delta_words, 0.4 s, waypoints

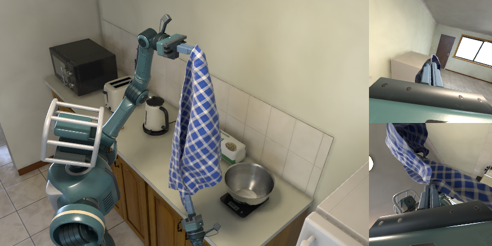R 33 984 902, -24 -65 72, 29 66 69, 2. L 42 432 1043, 80 -3 -60, -60 1 -80, 2. Camera 1321, 1 57 82, 100 -2 0

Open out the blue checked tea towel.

R left 1 up 13 away 8 tipnear 10 cw 16 tipright 10 close 2 L left 2 down 55 away 127 tipaway 2 ccw 3 tipleft 1 close 2
